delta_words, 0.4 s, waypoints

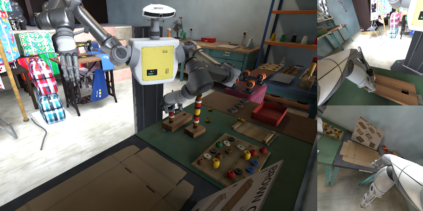R -338 227 741, 0 100 0, 34 0 -94, 104, tips 9 -10 133, 25 112 135, 7 113 135, -11 113 131. L 69 414 776, 4 93 37, 99 -1 -10, 12, tips 17 -32 123, 18 -72 123, 7 -47 75, -11 -45 67. Base. Camera 1305, 1 44 90, 100 -1 0

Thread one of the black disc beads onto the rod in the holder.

R right 0 tipaway 0 L right 0 tipnear 1 close 3t501498500i500501500m500500501r500500500 B500500500
